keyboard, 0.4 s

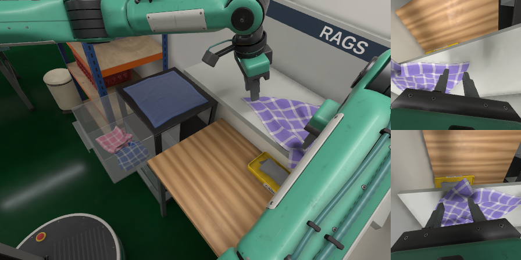R 289 316 231, 23 94 24, -73 0 69, 55. L 179 320 422, 35 94 6, -16 0 99, 32. Base. Camera 1575, 7 76 65, 100 -9 0

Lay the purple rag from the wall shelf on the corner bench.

R> a25 f16 s3 k2 e5 j1 z11 L> d14 f15 w8 q2 j1
